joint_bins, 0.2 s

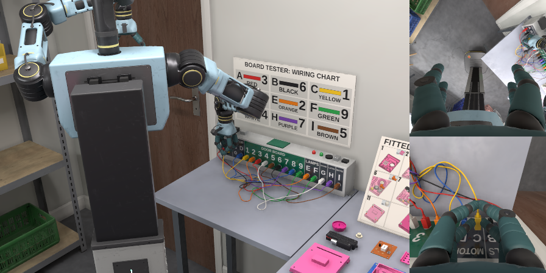R joints 20 53 -37 83 -124 76 150, 443 -389 84, 0 0 -100, 70 71 0, 0, tips 19 -3 131, 19 6 132, -19 11 130, -19 -10 131. L joints 121 9 -90 82 -60 98 -15, 411 -31 530, 0 0 -100, 0 -100 0, 112, tips 19 66 131, 19 -66 131, -19 -66 131, -19 66 131. Torso joints 864. Base. Camera -1314 -152 936, 91 -8 -40, -11 -99 -5

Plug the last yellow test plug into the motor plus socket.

130 121 125 115 125 122 124 0 128 128 128 128 128 128 128 128 128 128 128 128 128 128 128 128 128 128 128 255 128 128 128 128 128 128 128 128 128 128 128 128 128 128 128 128
